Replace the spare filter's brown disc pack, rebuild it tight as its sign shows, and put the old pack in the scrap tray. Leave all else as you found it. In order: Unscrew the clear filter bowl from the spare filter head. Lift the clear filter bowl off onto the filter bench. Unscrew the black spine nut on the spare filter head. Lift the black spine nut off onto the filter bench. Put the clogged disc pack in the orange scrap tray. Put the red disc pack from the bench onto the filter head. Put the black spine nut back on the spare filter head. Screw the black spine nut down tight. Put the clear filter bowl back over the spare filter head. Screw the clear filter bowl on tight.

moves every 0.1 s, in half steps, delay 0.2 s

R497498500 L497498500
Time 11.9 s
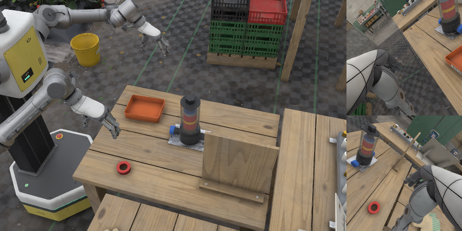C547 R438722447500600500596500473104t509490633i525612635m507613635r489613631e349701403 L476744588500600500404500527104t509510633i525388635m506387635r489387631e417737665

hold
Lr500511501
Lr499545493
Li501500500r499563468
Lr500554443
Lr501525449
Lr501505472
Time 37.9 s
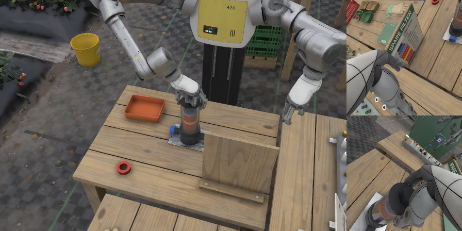C547 R518737492500600500599500485074t511507633i526597635m506597635r489544568e440654549 L609706454530592526566461564104t509510633i526388635m506387635r489457572e672685507

R500500503502392501500t501519499i499489500m500491499r500501497e574534434
R500500503502392501500t500516499i499490500m500492499r500501497
R500500503502392501500t500515500i499491501m501493500r500501497
R499500504500392503500t500515500r500501497
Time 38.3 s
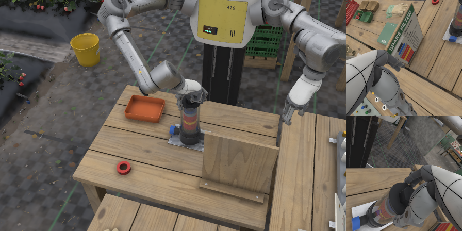C547 R518737491500600499579500561075t511506634i526597635m506597635r489544564e453663536 L609706454530592526566461564104t509510633i526388635m506387635r489457572e672685507

R499500504499392502500t500515500
R497500503500392503500t500520499i500489500m500491499r500501498e586492469
R497500503499392504500t501527498i499486500m500488499r500501499
R497502503497390503500t501528498
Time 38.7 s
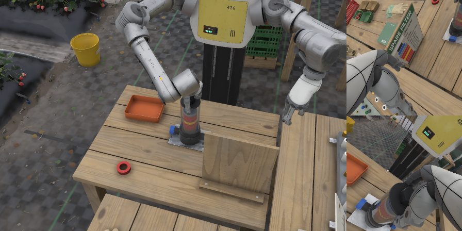C547 R518737491502600500509500600075t511505634i526597636m507597636r489545561e471663528 L609706454530592526566460564104t509510633i526388635m506387635r489457572e672685507

R497502503499392502500t501528498
R497502503499392502500t501526498i499487500m500489499e540462501
R497502503499392502500t501526498
R499502502499392502500t501525498i499488500m500490499
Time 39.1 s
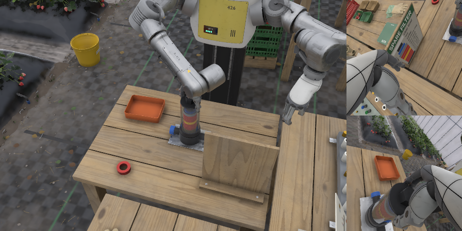C547 R518737492501600500432501574074t511506634i526596636m506596635r489546560e481656527 L609706454530592526566461564104t509510633i526388635m506387635r489457572e672686507

R497502500499392502500t501525498
R496502502497390500500t500524498
R496502502497390500500t500524499e467458528
R499502502500390500500t500524499i500489500m501491499
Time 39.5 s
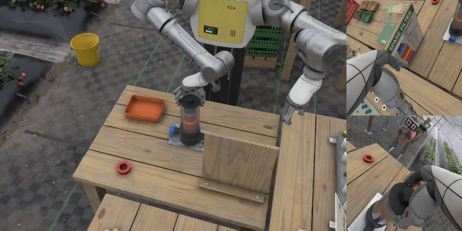C547 R518737492500600500400500500074t511506634i526596636m506596635r489546560e479646531 L609706454530592526566461564104t509510633i526388635m506387635r489457572e672686507

R499502502500392500500t500523499
R499502502498392499500t500523499
R499502502498392499500t500523499i499490500m500492499e415494545
R499502502500390497500t500523499
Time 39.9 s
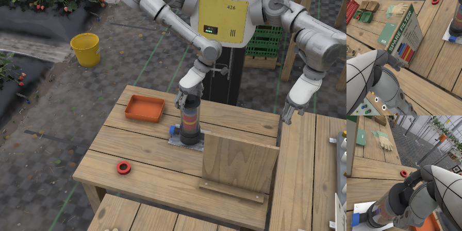C547 R518737492499600500433500426074t511505634i526596636m507596635r489546560e466640539 L609706454530592526566461564104t509510633i526388635m506387635r489457572e672686507

R500504503500392497500t500523499e411512549
R499504504498404499500t500523499
R499504504500418497500t500523499
R499500504500438497500t500523499
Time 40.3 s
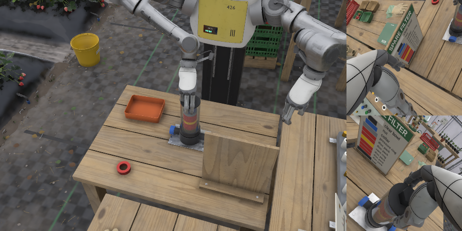C547 R518737491499600500507500400074t511505634i526596635m507596635r489546560e448641550 L609705454530592526566461564104t509510633i526388635m506387635r489457572e672685507

R497498503500458497500t500523498
R499498502500478497500t500523498i499489500
Rt500523498m500491499
Rt500523499
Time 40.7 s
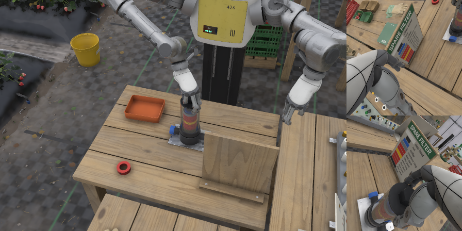C547 R518737491498600500547501412074t511506634i526596635m507596635r489546560e442644554 L609706454530592526566461564104t509510633i526388635m506387635r489457572e672685507

Rt500521499i499490500m500492499
Rt500516500i499493500m500494500
R500498503500502497500t500505500i500498500m500498500
R499498504500504497500t500500499i500501500m500501500
R499498504501508498500t500499500
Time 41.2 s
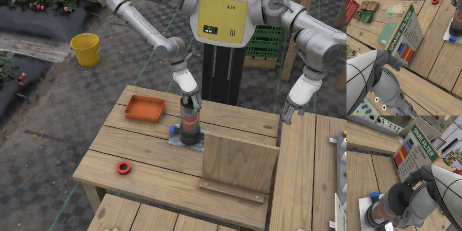C547 R518737491499600500548500412075t511505634i527596635m507596635r489546560e442644554 L609706454530592526566461564104t509510633i526388635m506387635r489457572e672685507

R500498503501516498500i500501500m500501500
R500498503500536500500m500501500
R499498504500560500500t500498500i500503500m500503500
R502498504500584500500t499495500i499505500m500505500r500499503e563480463
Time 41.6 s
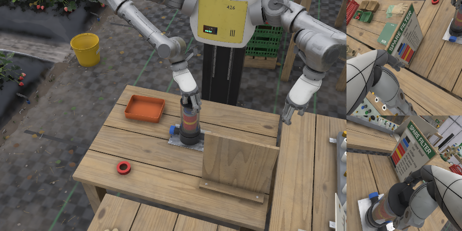C547 R518737491500600500534501406079t511503633i527598635m507598635r489546560e444642553 L609706454530592526566460564104t509510633i526388635m506387635r489457572e672685507

R502498501499602502500t499496500r500498506
R502498501499610502500t500498500i499502500m500502500r501497507
R500498503499610502500r500498507e598498445
R499500504499610502500
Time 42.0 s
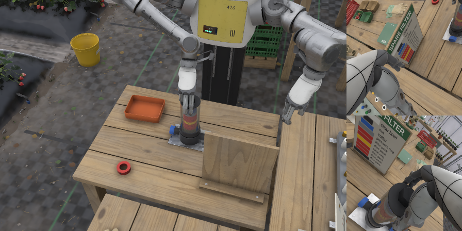C547 R518736491501600500463501407087t510499633i526602635m507602635r489544566e459639544 L609706454530592526566461564104t509510633i526388635m506387635r489457572e672685507

R499500504500610503500r500500503
R499500504502610501500
R499500504502610501500r500500501e559534465
R499500504500610500500
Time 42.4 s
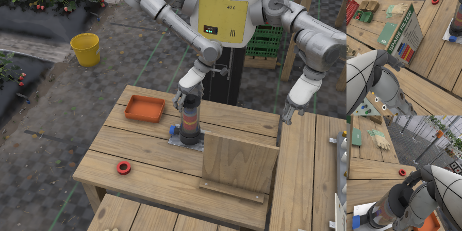C547 R518736491500600500406500465087t510499633i526603635m507602635r489543570e476642534 L609706454530592526566461564104t509510633i526388635m506387635r489457572e672685507

R502500504500610500500
R500500503500608500500
R497500503501608498500
R497500503501608498500
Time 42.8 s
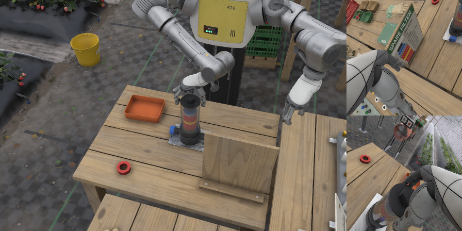C547 R518736491500600499411500546087t510499633i526603635m507602635r489543571e482651528 L609706454530592526566461564104t509510633i526388635m506387635r489457572e672685507

R497500503501610498500e476544491
R497500503498610499500
R497500503498608499500
R499500504500608497500
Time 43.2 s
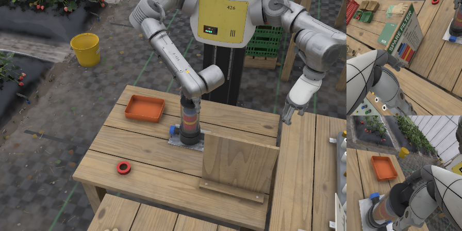C547 R518737491499600499474500597087t510499633i526603635m507602635r489543571e476659527 L609706454530592526566461564104t509510633i526388635m506387635r489457572e672685507

R497498503500610497500
R497498503500610497500e420502536
R497498503500610497500
R500498503498610496500
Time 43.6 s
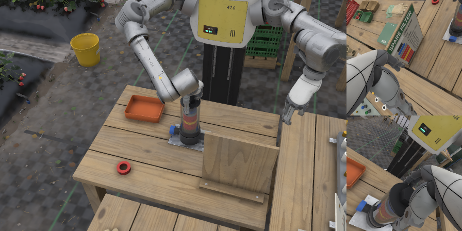C547 R518737491499600500554501584087t510499633i526603635m507602635r489543571e460662533 L609706454530592526566461564104t509510633i526388635m506387635r489457572e672685507

R499498504497610497500
R497498503497610497500
R497496503497608497500
R497498503498596496500
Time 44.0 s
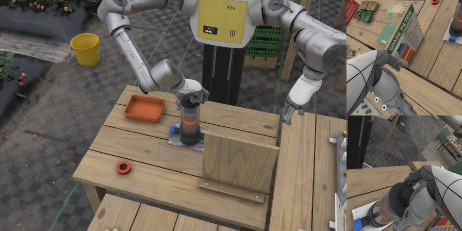C547 R518737491498600500599502517087t510499633i526603635m507602635r489543571e443656546 L609706454530592526566461564104t509510633i526388635m506387635r489457572e672685507

R500496503497580497500
R500496503497562497500
R500496503498542499500
R497498503498522499500
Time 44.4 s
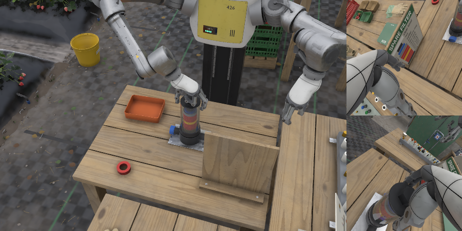C547 R518737492500600500590500456087t510499633i526603635m507602635r489543571e441645554 L609706454530592526566460564104t509510633i526388635m506387635r489457572e672686507

hold
hold
hold
R500498503t501503500i500498500m500498500
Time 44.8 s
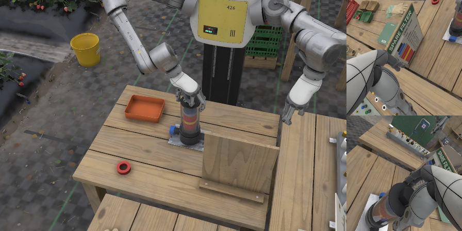C547 R518737492500600500585500447087t510499633i526603635m507602635r489543571e442642555 L609706454530592526566460564104t509510633i526388635m506387635r489457572e672686507

R500498503499498502500t501506500i500495500m500495500
Rt501506500i500494500
R500500503500496500500t501506500i500494500m500495500
R500500503500490500500t500503500i500499500m500499500
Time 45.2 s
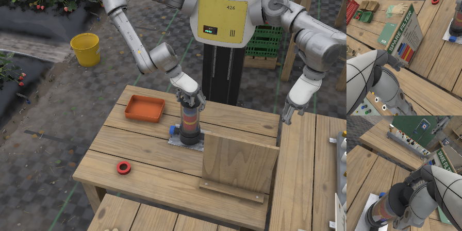C547 R518737492500600499586500448079t511503633i526598635m507598635r489543571e443641554 L609706454530592526566461564104t509510633i526388635m506387635r489457572e672686507

R499498502500480500500t501517500i499493500m500494499r500501499
R499498502500460500500t502531498i499487500m500487498r500500497
R499498502500440500500t502537496i499483500m500484498e492556475
R500498503500416500500t502532497i499485500m500486499r500500497
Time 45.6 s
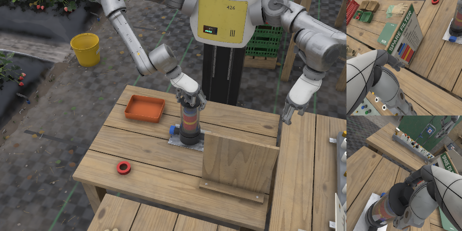C547 R518737491499600500593500464075t511505634i525597635m507596635r489544570e440647553 L609706454530592526566461564104t509510633i526388635m506387635r489457572e672686507

R500500503500398500500t502529497r500500497
R500500503503392500500t501526498i499486500m500487499r500500497
R500500503502392501500t501524498i499487500m500488499r500501497
R500500503502392501500t501521499i499488500m500489499r500501497
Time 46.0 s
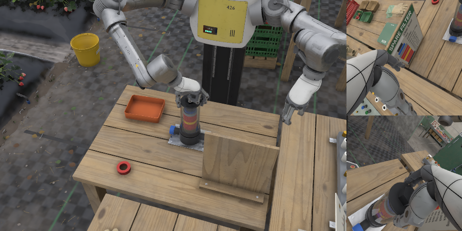C547 R518737491500600499594500534074t511507634i526597635m507597635r489543566e445659543 L609706454530592526566460564104t509510633i526388635m506387635r489457572e672685507

R499500504502390501500t501520499i499489500m500490499r500501497
R499500504500390503500t500519499r500501497e594510450
R499500504500390503500t500519499
R499500504500390503500t500521499r500501498
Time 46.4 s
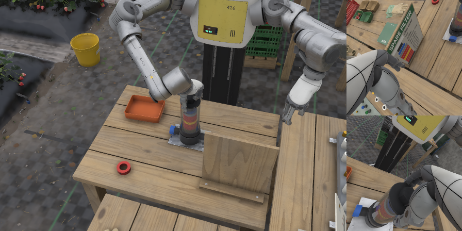C547 R518736491501600499539500592075t511506634i526597635m507597635r489545562e463663531 L609706454530592526566461564104t509510633i526388635m506387635r489457572e672685507

R497500503500392503500t501522499i499489500m500489499r500502499e576484479
R497500503500392503500t500522498
R497502503500390503500t500522498
R497502503500390503500t500522498
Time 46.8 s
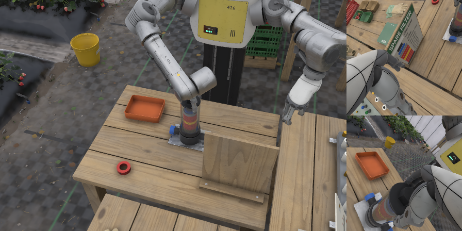C547 R519736491501600500458500591075t511506634i526597635m507596635r489547560e477659527 L609706454530592526566461564104t509510633i526388635m506387635r489457572e672685507

R496500502499392502500t500522499m500490499e527456509
R496500502499392502500t500521499i500490500m500491499
R496500502499392502500t500519499i500491500m500492499
R497502500499392502500t500518500
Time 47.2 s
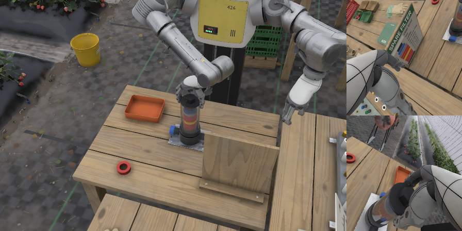C547 R518736492500600500405500530075t511505633i525596635m507596635r489547560e482650529 L609706454530592526566461564104t509510633i526388635m506387635r489457572e672685507

R497502500500392500500t500518500i500492501m500493500
R497500500500392500500t500517500e455468530
R499502502500392500500t500518500
R499502502500394500500t500524499i499491500m501492499
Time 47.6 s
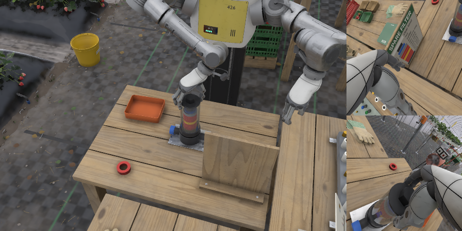C547 R518736492500600500414500449075t511504634i526595636m506595635r489547560e474641535 L609705454530592526566461564104t509510633i526388635m506387635r489457572e672686507

R499502502498394499500t500527498i499489500m500490499
R499502502500392497500t500529498i499488500m500489499e410506548
R499502502501394498500t500528498
R499504502501406498500t500527498
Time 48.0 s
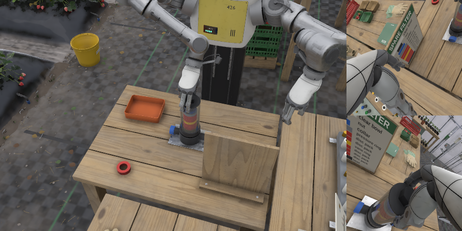C547 R518736492499600500479500402074t511505634i525595636m506595635r489547560e456639545 L609706454530592526566461564104t509510633i526388635m506387635r489457572e672686507

R497504503500420497500t500526498i500489500m501490499
R497500503500440497500t500526498e458520523
R499498502500458497500t499525498
R499498502501480496500t499524498i499489500
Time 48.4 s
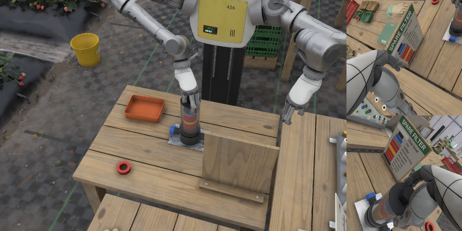C547 R518736492498600499539500408074t511505634i526596636m507596635r489547560e443642553 L609706454530592526566461564104t509510633i526388635m506387635r489457572e672685507

Rt499523499m500490499
R500498503501500498500t499523499i498490500
Rt499522499m499491499
Rt499522499
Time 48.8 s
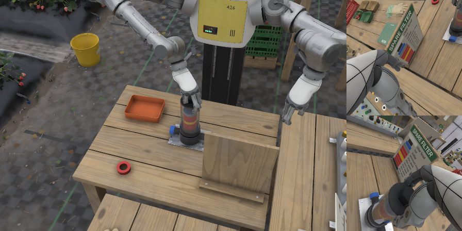C547 R518736492499600500548500412074t511505634i526596636m507596635r489547560e441644554 L609706454530592526566461564104t509510633i526388635m506387635r489457572e672685507

Rt499517499i499492500m500493499
Rt500506500i500497500m500498500
R499498502500504500500t500499500i501500500m501500500
R500498503500508500500i500501500m500501500
R500500503500516500500m500501500
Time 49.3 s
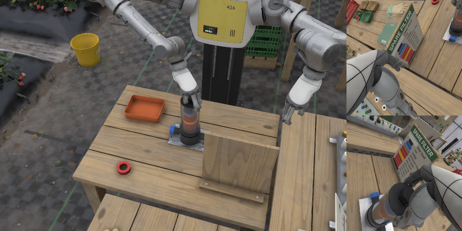C547 R518736491500600500547500412077t511504634i526597636m507597635r489547560e441644554 L609706454530592526566460564104t509510633i526388635m506387635r489457572e672685507

R499500504500536500500t500499500i499501500m500501500
R499498504500560500500t500498500i500503500m500503500
R500498503499586502500t499495500i500506500m500505500r500499503e566476463
R499498502499602502500t499497500r500497507
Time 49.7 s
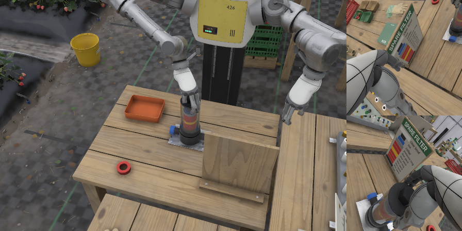C547 R518736492500600501522501402081t511502633i526599636m507599635r489547560e446641552 L609706454530592526565460564104t509510633i526388635m506387635r489457572e672685507

R502498501499608502500t500499500i499502500r500497507e596488444
R499498502499610502500r500498507
R499498502500612503500m500499500
R499500504500610503500i500499500r500500503e586520454
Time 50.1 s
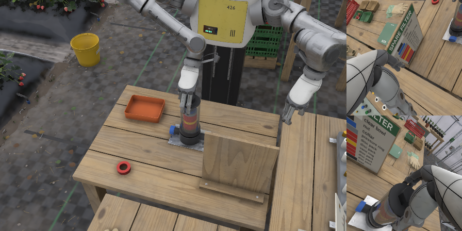C547 R518736491501600500445500416087t510499634i526603636m507603635r489544568e464638541 L609706454530592526566460564104t509510633i526388635m506387635r489457572e672685507

R499500504500610503500
R499500504502610501500
R499500504500610500500
R497500503500610500500
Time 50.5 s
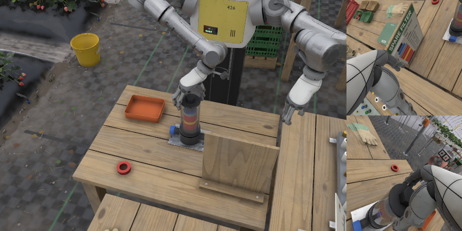C547 R518736491500600500401500485086t510499633i525602636m507602635r489544571e479643533 L609706454530592526566461564104t509510633i526388635m506387635r489457572e672685507

R497500503500608500500e517548475
R497500503501608498500
R500500503501610498500
R497500503501608498500
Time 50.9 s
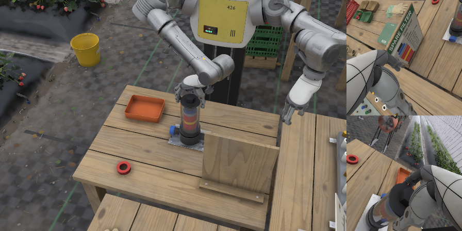C547 R518736491500600499423500563086t510499633i525602636m507602635r489544571e482653528 L609706454530592526566461564104t509510633i526388635m506387635r489457572e672685507

R497500503500608500500e462538500
R497500503498608499500
R497500503500608497500
R497498503500608497500e426512525
